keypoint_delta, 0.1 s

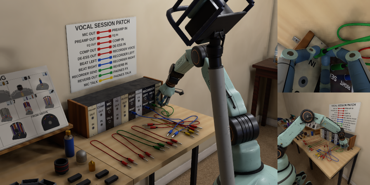R 131 732 1870, -33 89 32, -52 11 -84, 7, tips 0 -16 145, 8 7 144, -3 7 143. Base. Camera 782, 0 33 94, 100 0 0

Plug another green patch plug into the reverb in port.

R499499501507498517489502487t500527483i471481473m526480473 B500500500
